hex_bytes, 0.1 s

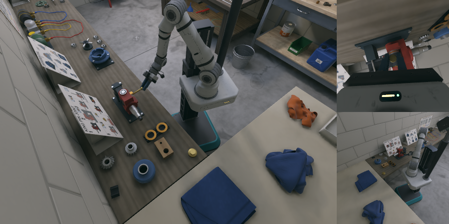R -197 943 818, -57 55 -61, 60 -23 -76, 21. Base. Camera 1059, -2 84 55, 100 2 0

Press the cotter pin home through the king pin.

7FB7FA8008007FA80EEA1800800800
